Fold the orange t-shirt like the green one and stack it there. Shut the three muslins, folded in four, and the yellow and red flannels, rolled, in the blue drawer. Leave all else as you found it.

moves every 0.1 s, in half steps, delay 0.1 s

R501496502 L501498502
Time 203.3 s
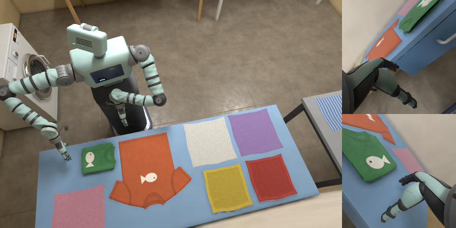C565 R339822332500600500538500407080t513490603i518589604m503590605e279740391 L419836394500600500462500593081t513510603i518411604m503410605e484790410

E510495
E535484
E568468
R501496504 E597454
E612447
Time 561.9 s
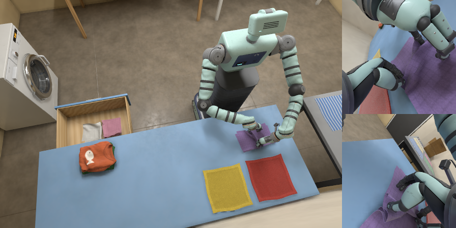C565 R644832373502599490598500520043t513511605i518568605m503567605e555789401 L651831347503599488598499522000t513463603i517452604m503453604e701778421

R500492502 Lt500511501i500494501m500493501
R502490502t500501500 Lt499514502i500491501m500491501
R502484502t500506499i500497500m500498500 L499494504t500515502i500490501m500491501
R500478502t500502500i500498500 L501490504t500508501i500495500m500495500
R492468500t500503500 L505478507
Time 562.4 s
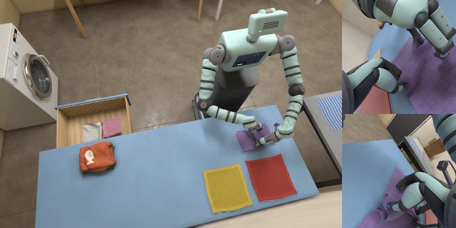C565 R644829373502599489598500520040t513514604i518566605m503567605e555788400 L651831348503599488598499522020t513477605i518444605m504444605e702777421

R484464499t501507499i500495499m500497499 L510466512
R473472494t500504500i500496500m500495500 L518468520
R465486492i500498500m500498500 L523474525500498500500m500501500
R462494488502504500500t500507499i500496500m500497500 L526484530502492502500
R462496486504508501500t500503500i500497500m500497500 L527494535505488503500t500498500i500501500m500502500e546500522
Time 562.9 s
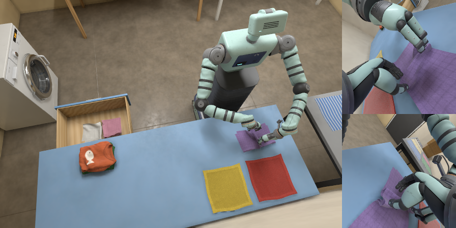C565 R638823371502599490598500520031t513518604i517562605m503562605e548784400 L655824352504599488597499523022t513478604i517443605m504443605e712776425

R464498486504508501500t500503500i500496500m500495500 L529498537505488503500t500497499m499500500
R466500487504508501500t500502501i500497501 L527498538505488503500t500492498i500503499m500501499
R470500485504508501500i500497500m500495500 L524500542504488501500t500498500i500503500m500502500
R474502486502506500500t500503500i500496500m500495500 L520502541504492501500t500497500i500501500m500501500
R478510489i500498500m500499500 L518508541t500502501i500499501m500500501
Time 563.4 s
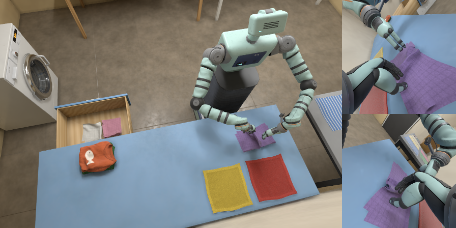C565 R628824366501600493599500512020t513523605i517556605m503556605e542783401 L662825362503600492594500535015t513473604i517446605m503445605e725777433

R484518490t500507498i500495499m500498499 L512514539
R489528494t499500500i500499500m500500501 L507524532500500500500t500496499i500503500m500502500
R493534496t500505499i500497499m500498500 L503532525t500500501i500502500m500502500
R496532499t501509497i500494498m500496499 L501528515t500497499i500502499
R500522502t500501500i501500500m500499499 L499520506t501491497i500506498m500503499
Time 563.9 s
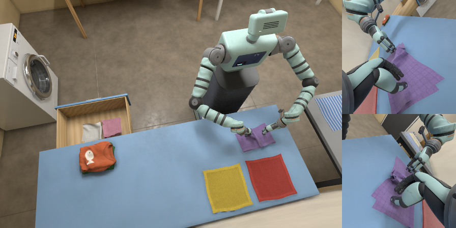C565 R625832364501600493599500512013t513528604i517552605m503554605e542787403 L665832371502600493594500535013t513473604i517447605m503446605e729781438

R502510502t500504499i500497500m500498499 L499510504t500501500i500500501m500501500
Rt499495502i500504502m500501501 Li500499501
Rt500503499i500498499m500498500 Lt499506502
Rt500495502i500502501m500501501
Rt500496501
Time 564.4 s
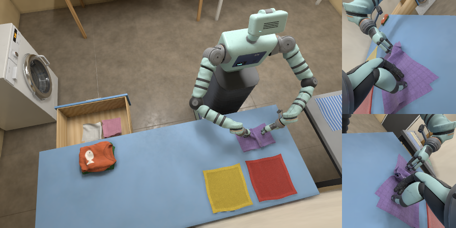C565 R625834364501600493599500512007t513531603i518550604m503552605e543788404 L665834371502600493594500535013t513473604i517448605m503448605e728782439

R498498502 L500498502
R498500502i500501500
R500502502 L500498502
R500504502
R496504501 L504498501
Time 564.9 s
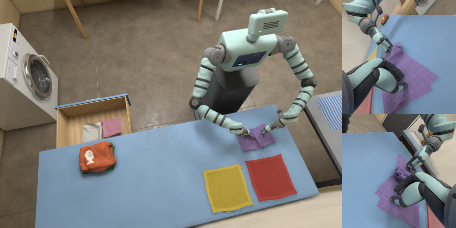C565 R625834364501600493599500512013t513527604i518552605m503553605e543788404 L665834371502600493594500535014t513474605i517447605m503448605e728782439

R490504498500498502500t500499500 L508498502
R484502497 L510498500500502500500
R479502493500498500500 L512498501500504500500
R477502493500496500500 L516500501500504500500
R475502493t500498501 L518500502500504500500
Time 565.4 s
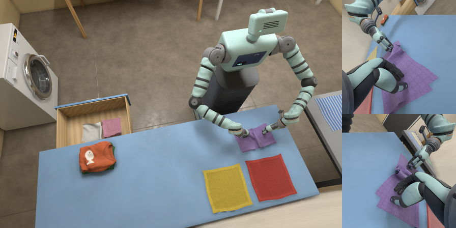C565 R622834363501600493599500513013t513527604i518553605m503553605e541787404 L668834371502600493594500533014t513474605i517447605m503448605e729782440

R477502493500496500500 L518500502
R477502493 L518502502500502500500
R481502494500498502500 L516502501
R485502495500498502500t500497501 L512500501500502498500t500501500
R490502498 L508502502i501502500
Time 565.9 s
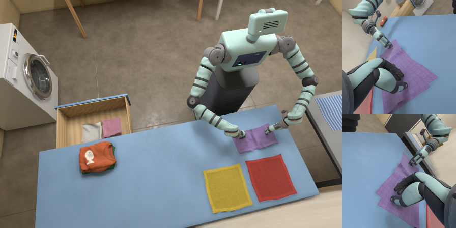C565 R617834361501600493599500516013t513527604i518553605m503553605e538787405 L672834371501600493595501531013t513473604i518446605m503448605e731781441

R494502499t499496501
Lt500502500
Rt499495500 Lt500501500
Li500502499
hold
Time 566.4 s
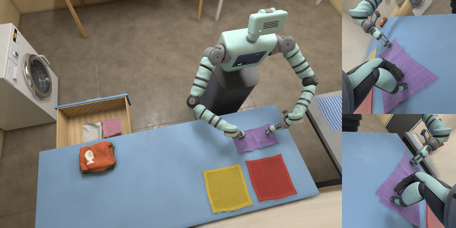C565 R616834361501600493599500517014t512526604i518553605m503553605e538786405 L672834371502600493595500531014t513474604i518447606m503448605e731781441

Ri500499501 L500502502i499502499
hold
Li499501500
R498502500t500499500i500501500m500502500 L500500502t500502500i500498500m500498500
R500494502t501500500i500502500 L498492500
R502484502t501500500i500503499m500503500 L497482497t500505500i500496500m500496500
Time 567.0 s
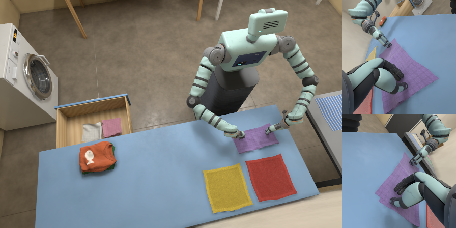C565 R616834361501600493599500517018t512523604i518553606m503554605e538786405 L672834371502600493595500531016t512475604i518447605m503446605e731781441

R507474506t501497500i500506499m500505500 L492474490t500506500i500494500m500495500
R514472511t500499500i500503500m500502500 L488472481498502500500t500503500i500496500m500497500
R521478517498498500500t500495500i500506500m500505500 L484478472t500504500i500495500m500496500
R525486518t500498500i500502500m500502500 L483486466498504500500m500497500
R525492516498498500500t500494500i500505500m500505500 L481492463498504500500t500504500i500496500m500496500
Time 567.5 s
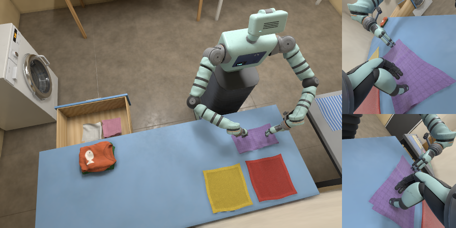C565 R620829363501600492598500517027t513520605i518559605m503560605e539784403 L669829364502600493596500529027t512481604i518440605m503441605e727779435

R527494516496498499500t500498500i500501500m500501500 L480494461498504500500
R529494517t500495500i500504500m500504500 L477494462496504499500t501503500i500498500m500497500
R531494517t500498500i500502500m500502500 L477494466t501503500i500498500m500497500
R535496518498498498500t500495500i500505500m500505500 L474494470497502497500
R537498516t500498500i500502500m500502500 L469496475497504497500i500498500m500498500
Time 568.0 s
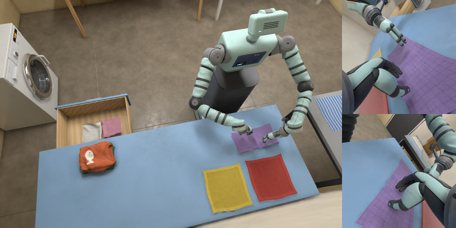C565 R629828367502600490598500519036t512515605i518564605m503564605e543785402 L663828354503600491597500526035t513485604i518437605m503436605e715777427

R540498515t500496500i500504500m500504500 L464498478496504499500
R542498515t500498500i500502500m500502500 L463500482t500502500i500498500m500499500
R542502515500498500500t500497500i500503500m500503500 L462502486498502500500
R542504513 L464504488498504500500m500499500
R534510511t500498500i500502500m500502500 L470510489
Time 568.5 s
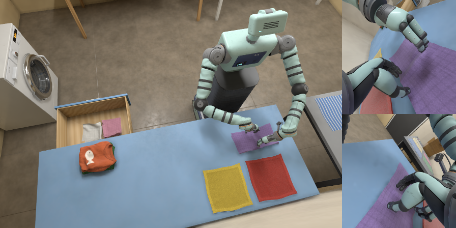C565 R640829370502600490598500520044t512511605i518568605m503568605e552787400 L653829348503599489597500522039t513487604i518435605m503435605e704777422

R527518510 L477518493498502500500
R515522507 L486520499
R503520503 L496518501
L499510504
R500500502
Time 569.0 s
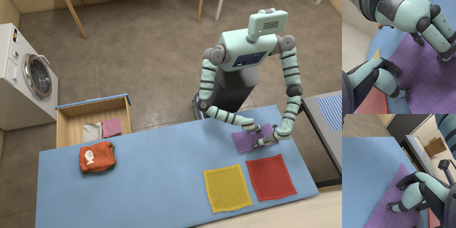C565 R644834372502599490598500520046t512510605i518569605m503569605e555790401 L649834347503599488598500521039t513487604i518435605m503434605e698778421

Li500499501
hold
R500500502500498502500
Ri500501500 L503502503
R500502500
L502502502
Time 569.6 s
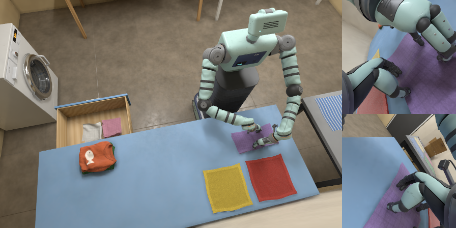C565 R644834372502599490598500521046t512510605i517569605m503569605e556790401 L649834347502599488598500521040t513487604i517435605m503434605e698778421

Li501499500
hold
Rt500502500i500498500m500497500 Lt500498500i501501500m500502500
Rt501508499i500495500 Lt500492500i500505500
R500504502t501517498i500489499m500494499 Lt501483498i500511499m500505499
Rt502524495i500484498m500492498 Lt502477494i499516497m500508498
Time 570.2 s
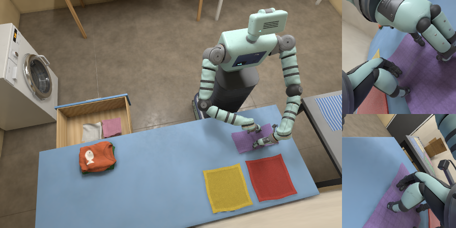C565 R644834372502599490598500521037t513516604i517567605m503566605e556790401 L649834347502599488598500521030t513481604i518438605m503437605e698778421

R498502502t502520495i500484497m500492498 L503504503t502480494i499515496m500509498
Rt501512497i500489498m500493499 Lt501490497i500509498
R498500500t500501500i500496500 Lt499500501i500502500m500504500
R498500502t499496503i500500502m500497501 Lt499505503i500498502m500501501
R500500502t499493503i500502502m500499501 L502502502t499506503
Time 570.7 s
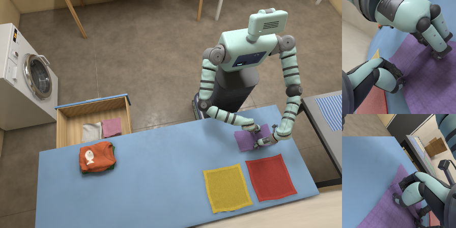C565 R644835372502599490598500521008t514533601i517551603m503557604e556790401 L649835346503599488598500521006t514466601i517451603m503445604e698779421

R500502500m500499501 Lt499506503
Rm500499500 Li501497502m500501501
Rt500497501m500499500 Lt499504501
hold
Rt500496501i501504501m500501500 Lt499504501i500495501m500499500
Rt499493501i501507501m500503500 Lt500506501i500493501m500497500
Rt499491502i500509502m500505501 Lt500507501i500491501m500496500
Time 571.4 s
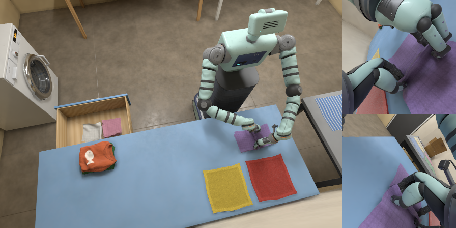C565 R644835372502599490598500521013t513527603i517551604m503556605e556790401 L649835346503599488598500521011t513472603i517451604m503445605e697778421

Rt500491501i500509502 L503502505t500508501i500491502
Rt500491501i500509502 Lt500508501i501491502
Rt500492500i500509501 L502504502t500507501i501492502
R500504502i500509502
Rt500501500i501503501m500497500 L502504502t500500501i500497501m500503500
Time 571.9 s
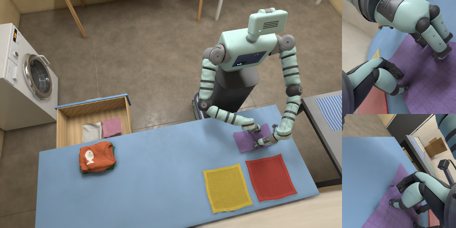C565 R644834371502599490598500521028t512518604i517557605m503560605e556790401 L649834347503599488598500521024t512480604i518445605m503442605e697778421

Rt501510499i500497500m500497499 Lt501491499i500502500
Rt502519496i500491498m500494498 Lt502482495i500508498m500505498
R498502502t502524493i500487496m500493497 Lt503475491i500513496m501506497
R498502502t502519493i500487496m500494498 Lt502481493m501506498
Rt501512496m500495499
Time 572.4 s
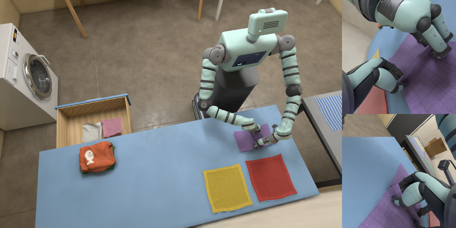C565 R644835372502600490598500521003t514535600i517549603m503553603e556790401 L649835346503599488598500521002t514464601i518452603m504447603e697779421

R500500502t501509497i500493498 Li499507498
Rm500497500 Lt501490496i499508498m500504499
R500502502t500506498i500494499 L502504502t500491497i499507498
Rt500503500i500496500m500499501 Lt500494499i500506499m500503500
Rt500500501i500498501m500500501 L503504503t500498500i500503500m500501501
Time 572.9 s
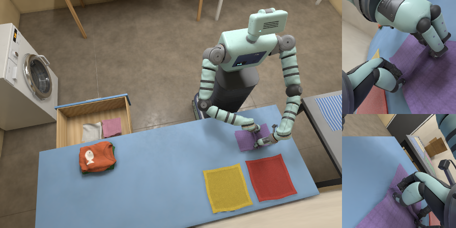C565 R644835372502599490598500521001t514535601i518548603m503550603e556790401 L649835347503599488598500521001t514464601i517452603m504450603e697778421

R500504500500500500500t500499501i500500501m500501501 Lt499500501i500502500m500500501
Rt500499501 Lt500499500m500501500
Rt500498501i500502501 L503504503
R498504500t499497502i500503502m500499501 Lt500496499i500503499m500502499
Rt500499500i500502501m500500501 Lt501490496i500508497m500504498
R498502500t501509497i500497499m500497499 Lt501485494i500511496m500506498
Rt502518492i500491496m501494497 Lt501485493
Rt502518492i499490496m501493497
L502504502t501484493i499512495m500505498
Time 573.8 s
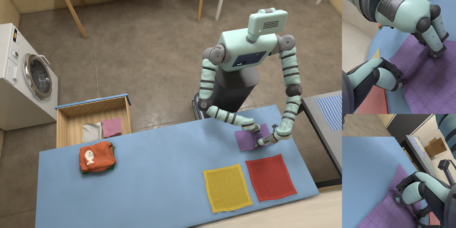C565 R644835371502599490598500521000t513535603i518547604m504548604e556790401 L649834346502599488598500521000t514464602i518452604m504452604e697778421

Rt502517492
Ri500489496
R500504500 L502502502
hold
Rt502518492 Lm500505498
Li499513495
hold
R498502502
R498498502 L502496502m500506498
R500490502 L502490502
R499480504i499488495 L502478502t501483493
